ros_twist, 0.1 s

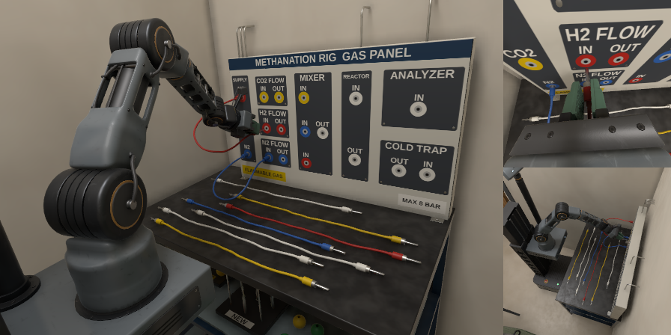R 690 143 230, 86 -11 -49, -3 -98 17, 15. Base. Camera -157 -483 485, 74 57 -35, 58 -81 -10

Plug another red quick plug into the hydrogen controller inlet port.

twist: {linear: {x: 0.063, y: -0.008, z: 0.002}, angular: {x: 0.00, y: 0.00, z: 0.00}}
gripper: {position: 0.000}
cmd_vel: {linear: {x: 0.000, y: 0.000}, angular: {z: 0.00}}
